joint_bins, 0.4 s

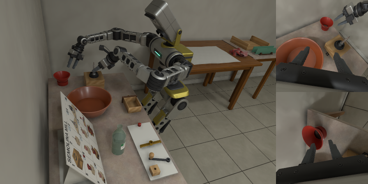R joints 85 46 -88 65 -87 56 -101, 645 -297 116, 47 25 -85, -75 -40 -53, 40. L joints 97 33 -86 105 -103 57 31, 509 -9 247, 47 -51 -72, -74 -68 0, 75. Torso joints 354. Base. Camera 751 1068 856, -37 -73 -57, -92 37 12

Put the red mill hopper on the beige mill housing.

122 120 128 116 129 123 123 92 128 128 128 128 128 128 128 173 128 128 128 128
